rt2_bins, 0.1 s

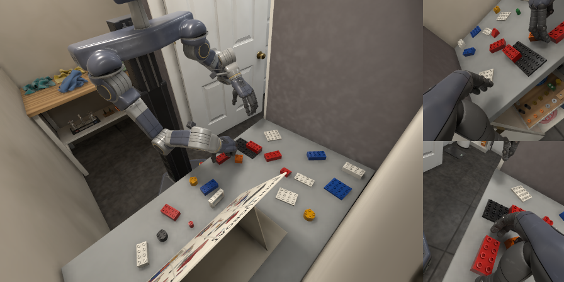R 434 -15 30, -19 3 -98, 13 99 1, 77, tips 15 1 124, 24 92 125, 6 93 125, -10 41 66, -22 39 59. L 341 221 98, 0 0 -100, -98 17 0, 96, tips 15 12 123, 21 -106 124, 4 -106 125, -13 -107 122, -28 -104 102. Base. Camera 876 -396 651, -59 44 -67, 69 72 -13

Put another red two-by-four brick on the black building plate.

0 128 128 126 128 128 128 50 128 128 128 128 128 128 128 128 128 128 128 128 128 128 128 128 128 128 128 128 128 0 128 128 128 128 128 128 128 128 128 128 128 128 128 128 128 128 128 128
